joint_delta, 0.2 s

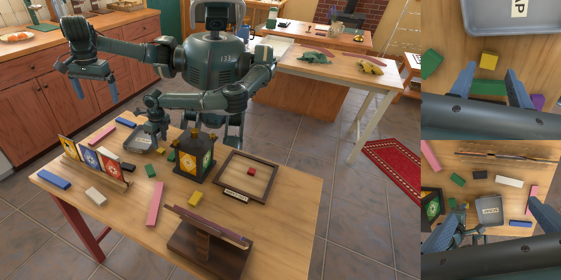R joints 123 57 -97 92 -70 110 -142, 440 -321 1121, 0 0 -100, 0 -100 0, 110. L joints 90 -17 -99 79 -89 82 -15, 332 -176 862, 0 1 -100, -94 35 0, 46. Torso joints 344. Base. Camera 1040 135 1510, -76 -10 -64, -16 99 3

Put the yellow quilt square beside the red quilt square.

L494501494493493491503500
